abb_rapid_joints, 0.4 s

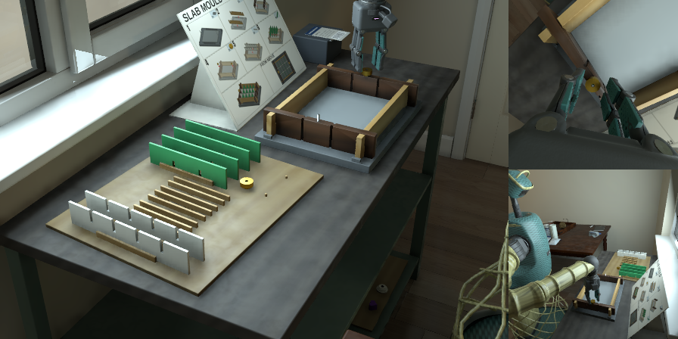R joints 106 72 68 131 89 82 124, 538 -321 116, -1 -1 -100, 91 41 -1, 41. Torso joints 589. Camera 451 1269 754, 20 -83 -52, -97 -23 0
MoveAbsJ [106.2,71.8,67.7,131.4,89.3,82.1,124.3], vmax, fine, tool0;
g_MoveTo 40.6;
Set_torso [589.4];

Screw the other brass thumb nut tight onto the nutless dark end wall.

MoveAbsJ [106.8,62.3,70.8,129.0,93.3,82.4,123.0], vmax, fine, tool0;
